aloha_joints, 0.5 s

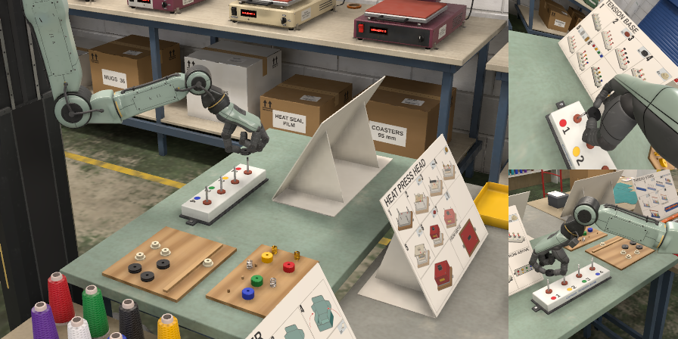R joints -40 0 107 -4 -70 5, 456 325 102, 0 -1 -100, 82 57 -1, 14, tips 22 33 128, 24 79 130, 8 54 76, -14 52 68. Torso joints 836. Base. Camera 1587 -1248 988, -52 74 -43, 82 57 -2
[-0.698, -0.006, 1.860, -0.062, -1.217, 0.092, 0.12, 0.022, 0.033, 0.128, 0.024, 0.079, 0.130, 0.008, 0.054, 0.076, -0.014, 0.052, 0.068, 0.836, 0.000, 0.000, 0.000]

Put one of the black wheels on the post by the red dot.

[-0.720, 0.002, 1.823, -0.072, -1.186, 0.118, 0.09, 0.022, 0.035, 0.127, 0.024, 0.076, 0.129, 0.008, 0.053, 0.079, -0.014, 0.050, 0.070, 0.836, 0.000, 0.000, 0.000]
